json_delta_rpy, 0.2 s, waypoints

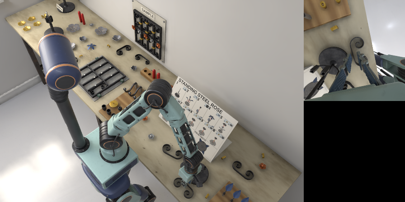R 224 -335 47, 0 0 -100, -100 2 0, 22. Base. Camera -273 -629 1468, 40 45 -80, 74 -67 0

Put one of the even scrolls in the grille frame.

{"arm": {"position": {"x": 0.0, "y": -0.7, "z": -10.2}, "rotation": {"roll": -0.1, "pitch": -0.1, "yaw": 0.0}}, "base": {"forward": 0.0, "left": -0.1, "turn_left": 0.0}}
